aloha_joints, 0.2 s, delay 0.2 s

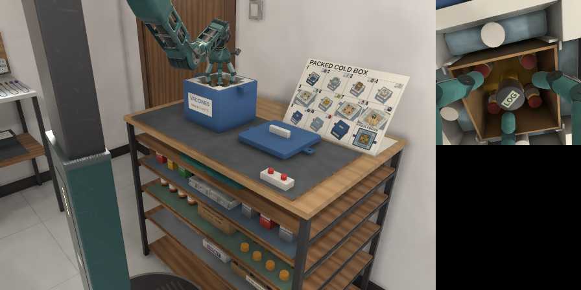R joints -30 35 74 17 -72 154, 544 300 1036, 2 -1 -100, -56 -83 -1, 66, tips 0 -43 152, 36 21 152, -34 20 152. Torso joints 839. Base. Camera -265 -881 1438, 50 75 -44, 83 -56 0
[-0.523, 0.614, 1.288, 0.291, -1.255, 2.679, 0.45, 0.000, -0.043, 0.152, 0.036, 0.021, 0.152, -0.034, 0.020, 0.152, 0.839, 0.000, 0.000, 0.000]

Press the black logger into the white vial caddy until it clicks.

[-0.517, 0.625, 1.371, 0.292, -1.354, 2.695, 0.54, 0.000, -0.043, 0.153, 0.043, 0.025, 0.152, -0.046, 0.027, 0.152, 0.839, 0.000, 0.000, 0.000]
